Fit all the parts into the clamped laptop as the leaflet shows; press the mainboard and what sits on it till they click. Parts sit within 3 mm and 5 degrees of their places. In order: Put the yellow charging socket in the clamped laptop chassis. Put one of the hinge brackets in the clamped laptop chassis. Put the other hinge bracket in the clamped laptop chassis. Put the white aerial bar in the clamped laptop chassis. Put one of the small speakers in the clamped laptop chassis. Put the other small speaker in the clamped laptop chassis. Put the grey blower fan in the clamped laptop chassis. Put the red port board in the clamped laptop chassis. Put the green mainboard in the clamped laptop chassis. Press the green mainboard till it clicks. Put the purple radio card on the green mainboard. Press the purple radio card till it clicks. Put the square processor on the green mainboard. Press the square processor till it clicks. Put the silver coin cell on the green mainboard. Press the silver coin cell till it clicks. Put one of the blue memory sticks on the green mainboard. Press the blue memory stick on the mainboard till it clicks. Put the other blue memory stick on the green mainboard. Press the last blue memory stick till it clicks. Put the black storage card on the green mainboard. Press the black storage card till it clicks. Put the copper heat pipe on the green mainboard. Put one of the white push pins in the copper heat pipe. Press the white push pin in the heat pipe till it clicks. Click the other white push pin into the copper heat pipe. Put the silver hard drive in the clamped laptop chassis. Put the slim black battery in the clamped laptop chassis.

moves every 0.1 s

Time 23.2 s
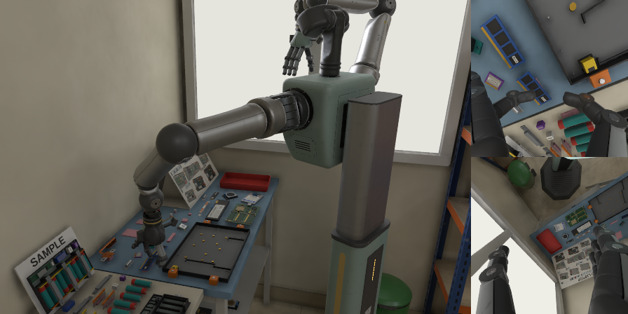C519 R566544641500600500429500429126t500425645i523574647m500574647r477574647e642486644 L430687527496600505558506419038t500529629i523399630m500473631r477399630e465568473

L470500506500539500500e485503519
L470500506500539500500e486501521
L470499507501539500500e486502522
L472501506501537500500e487504522
L474501506501533501500e488503522
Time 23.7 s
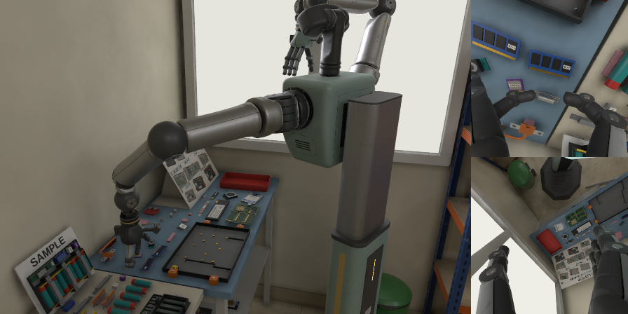C519 R566544641500600500429500429126t500425645i523574647m500574647r477574647e643486645 L414688530501600507492508401038t500529629i523399630m500473631r477399630e458570484

L480502505501524501500
L487504503500514501500
L495502501500506501500
L500500500
L501499499500500500500
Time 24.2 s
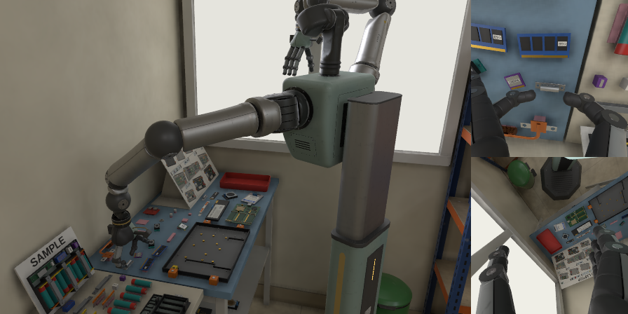C519 R567544641500600500429500429126t500425645i523574647m500574647r477574647e643486645 L409689531502600508473508404038t500529629i523399630m500473631r477399630e455571490

hold
hold
L502503501
L502507502499500500500
L502507502
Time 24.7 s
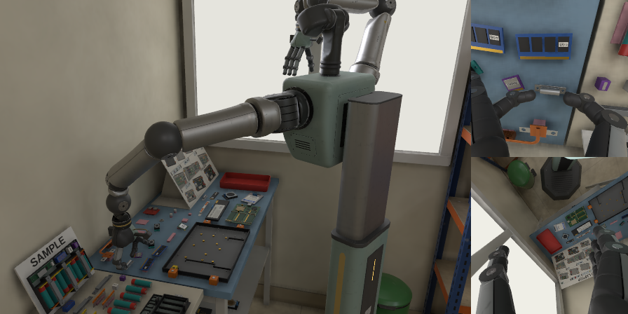C519 R567544641500600500429500429126t500425645i523574647m500574647r477574647e643486645 L409691532502600507473507404038t500529629i523399630m500473631r477399630e454571491

L501504501
L501502500
hold
hold
hold
Lt500494500m500504500
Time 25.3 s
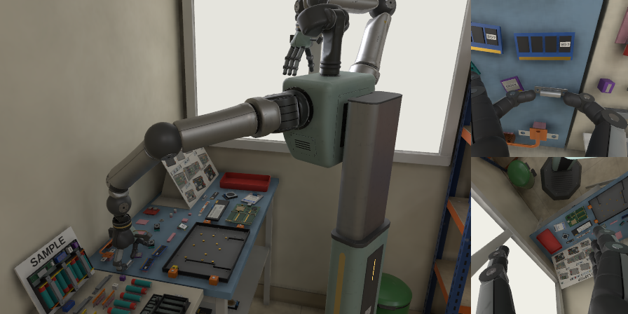C519 R567544641500600500429500429126t500425645i523574647m500574647r477574647e643486645 L409693532502600507473507404038t500529629i523399630m500473631r477399630e454572492

Lt500493500m500505500
Lm500505500
Lm500505500
Lm500505500
Lt500498500m500502500
Lt500501499i500499499m500503498r500499499
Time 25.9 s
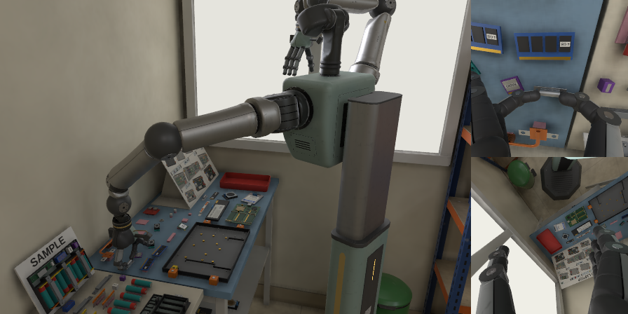C519 R567544641500600500429500429126t500425645i523574647m500574647r477574647e643486645 L409692532502600507473507404025t500523629i523399631m500480630r477399631e454572492

Lt500500498i500501501m500505497r500501501
L501498500i500503502r500503502
L501496500t500497499i500504503m500505499r500504503
L501492500i500503503r500503503
L501488500t500496499i500506505m500505499r500506505
L501484500t500495498i500506505m500507497r500506505
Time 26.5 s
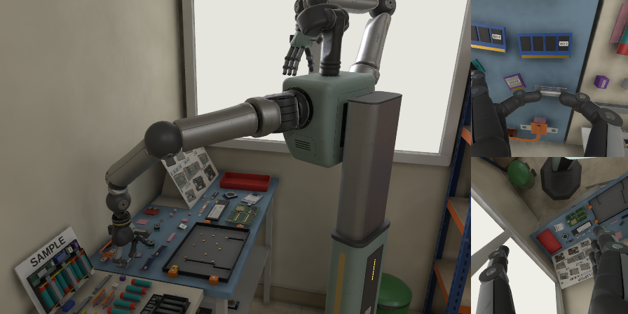C519 R566544641500600500429500429126t500425645i523574647m500574647r477574647e643486645 L409689532502600507473507404023t500523629i523405636m500481631r477405636e455571491

L502480500t500494498m500508497
L502483500m500509496
Lt500493497i500502501m500510496r500502501
Li500502501r500502501
Li500502501r500502501
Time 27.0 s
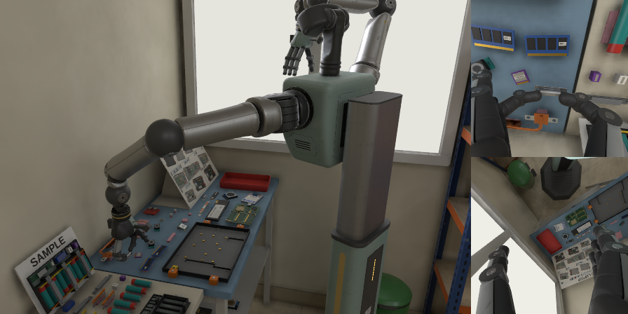C519 R567544641500600500429500429126t500425645i523574647m500574647r477574647e643486645 L409684532502600507473507404023t500522629i523410639m500481631r477410639e456569489

Li500504503r500504503
L505498501500503500500i500505503r500505503
L513496502500509501500
L518496503499519502500i500501500r500501500
L519497503498530503500i500501500r500501500
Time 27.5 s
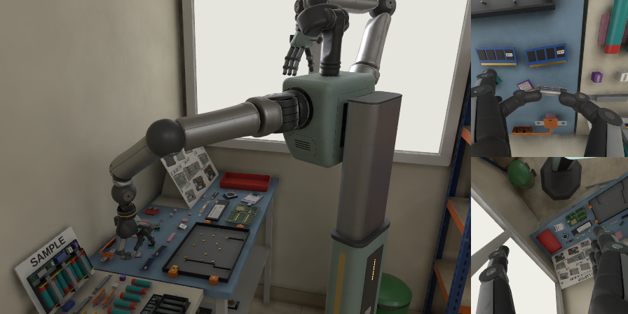C519 R567544641500600500429500429126t500425645i523574647m500574647r477574647e643486645 L414683533501600505454505411023t500522629i523415642m500481631r477415642e457569486

L519499503497537503500i500502501r500502501
L519499503497540502500i500504502r500504502
L518499503497539501500
L518500503497539501500
L519500503496539501500i500503501r500503501e497497504
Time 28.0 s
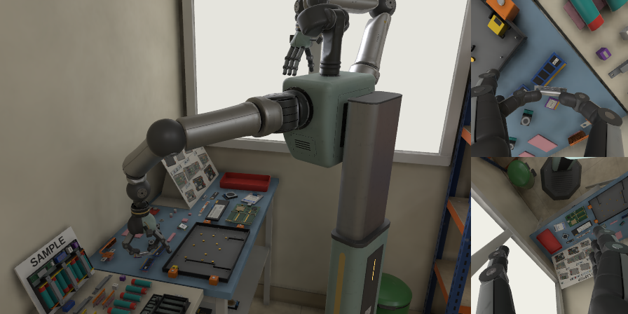C519 R567544641500600500429500429126t500425645i523574647m500574647r477574647e643486645 L422684534500600500409499458023t500522629i523419644m500481631r477419644e457568485

L520499503496540500500
L518498504496539499500
L518500503496538499500
L519500504496540498500
L519499503496539498500
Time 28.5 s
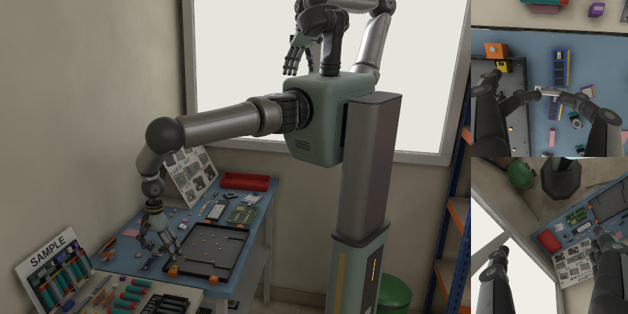C519 R567544641500600500429500429126t500425645i523574647m500574647r477574647e643486645 L433684536498600492407501537023t500522629i523421645m500481631r477421645e456567487

L518499503496539498500
L518499503496539497500
L519499503495539496500
L519499503495538496500
L518500503495538496500
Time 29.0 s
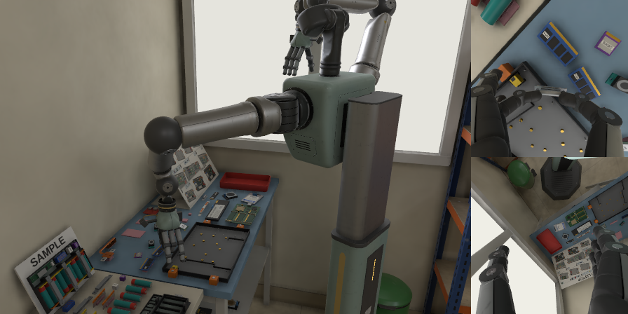C519 R567544641500600500429500429126t500425645i523574647m500574647r477574647e643486645 L442684538496599486456511589023t500522629i523421645m500481631r477421645e455568490

L518500503495539495500
L519499503495539494500
L519499503494538494500
L524500503495531495500
L534501503497520497500e495502515
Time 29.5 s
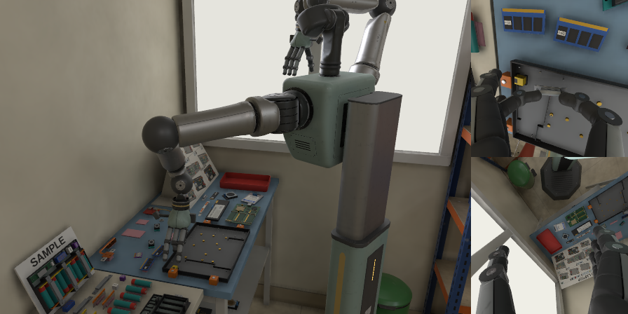C519 R567544641500600500429500429126t500425645i523574647m500574647r477574647e643486645 L453685540494598480520521596023t500522629i523421645m500481631r477421645e452569496

L524501496499510498500
L496502484e507503484
L475503477
L472503477
L478503484
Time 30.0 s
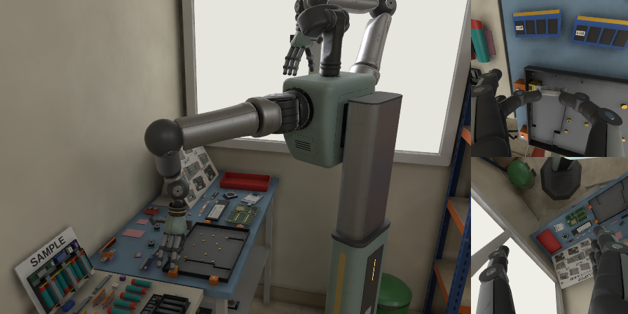C519 R567544641500600500429500429126t500425645i523574647m500574647r477574647e643486644 L448687531495598480526521594023t500522629i523421645m500481631r477421645e455569490

L485504490500500501500
L492503495
L498501498
hold
L501499499
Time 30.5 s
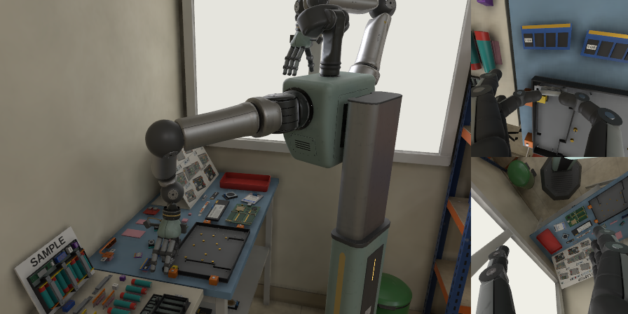C519 R567544641500600500429499429126t500425645i523574647m500574647r477574647e643486645 L445688529494598480526521594023t500522629i523421645m500481631r477421645e456570488

hold
L501500500
L500501501499500501500
L500501501498500501500
L501502500
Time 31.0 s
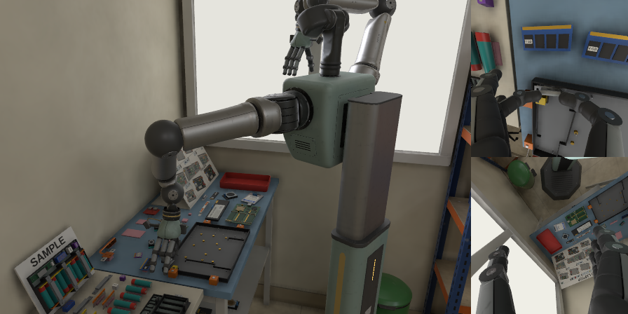C519 R567544641500600500429500429126t500425645i523574647m500574647r477574647e643486644 L444689529493597478526523594023t500522629i523421645m500481631r477421645e455570490

L501503500
L501503500
L501502500t500494498i500501500m500511494r500501500
hold
hold
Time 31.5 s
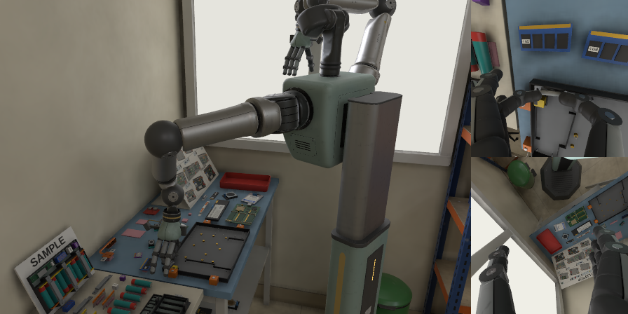C519 R567544641500600500429500429126t500425645i523574647m500574647r477574647e643486644 L444690529493597478526523594023t500522629i523423645m500481631r477423645e455571491

Lt500495498m500508496
Lt500498499m500503499
Lt500501500m500499500
hold
Lt500502500m500498500
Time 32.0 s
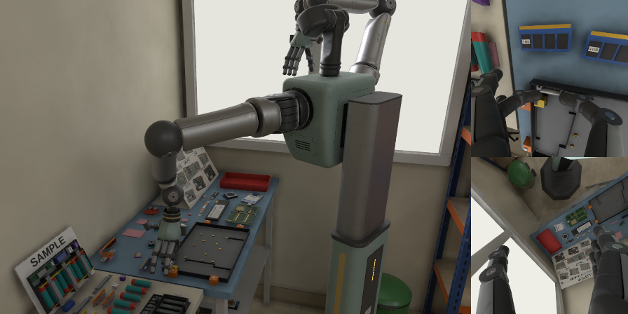C519 R567544641500600500429500429126t500425645i523574647m500574647r477574647e643486645 L444690529493597478526523594024t500523629i523423645m500481631r477423645e455571491

Lm500498500
Lt500504500m500496500
Lt500507500i500491496m500493500r500491496
Lt500506500i500487493m500495499r500487493
Li500483490r500483490
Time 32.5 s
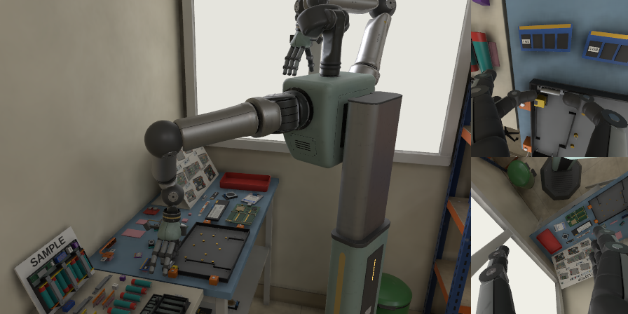C519 R567544641500600500429500429126t500425645i523574647m500574647r477574647e643486644 L444690529493597478526523594036t500529629i523413640m500474631r477413640e455571491

Lt500503500i500484490r500484490
Li500488492r500488492
Li500493494r500493494
L501497500
L501495500t500500501i500497498r500497498
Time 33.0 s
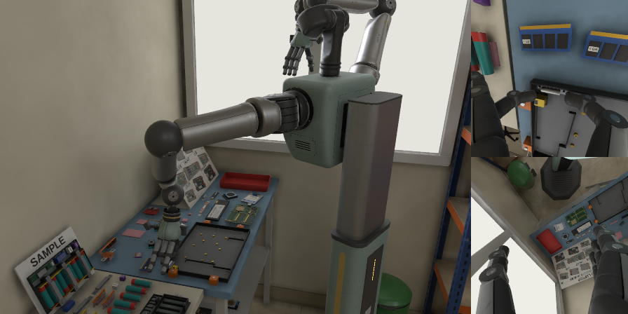C519 R567544641500600500429500429126t500425645i523574647m500574647r477574647e643486644 L444690529493597478526523594039t500531629i523401633m500474630r477401632e455571490

L501491500i500498498r500498498
L501490499t500498500i500497497r500497497
L502493499t500497500
L502497500
hold
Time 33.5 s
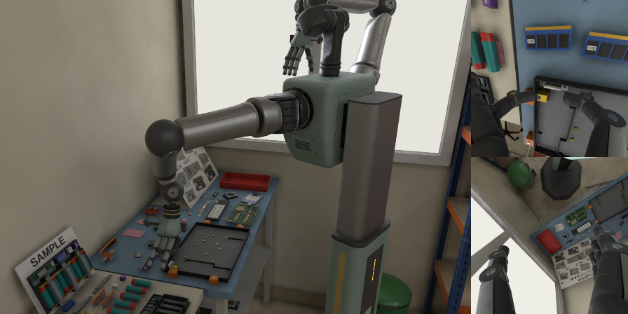C519 R567544641500600500429500429126t500425645i523574647m500574647r477574647e643486644 L444687529493597478526523594037t500528629i523398629m500474630r477398629e455570489

hold
hold
hold
L503497509501497501500t500501500m500499500
L505496520501493501500
L506497531502484503500m500499500
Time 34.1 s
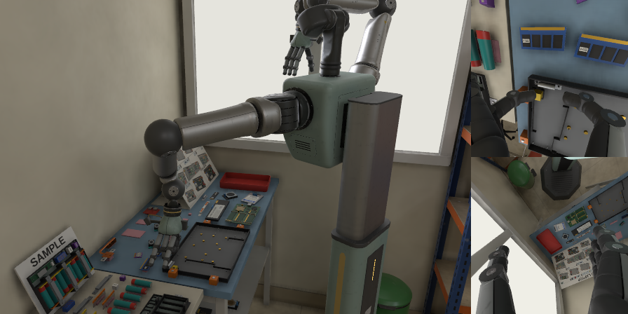C519 R567544641500600500429500429126t500425645i523574647m500574647r477574647e643486644 L445686533493597479521522595037t500528629i523398629m500473631r477398629e454570492

L508499539504476505500
L510500545505470505500
L510499550506466505500
L510499552506464505500e491505539
L510500551506464505500e493505540
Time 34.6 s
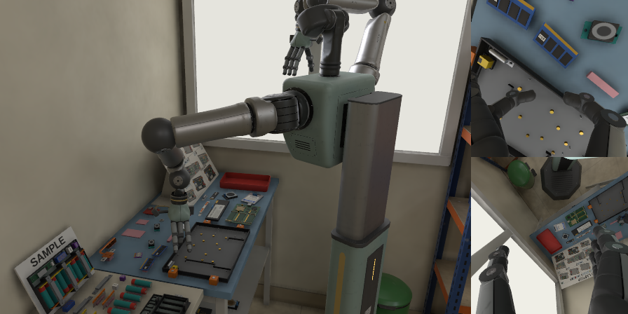C519 R567544641500600500429500429126t500425645i523574647m500574647r477574647e643486644 L449686558495599484465513593038t500529629i523398629m500473631r477398629e448573510

L510499552506463504500
L511499551505463503500
L510499552505463503500
L511500552505463503500
L510500552505464503500
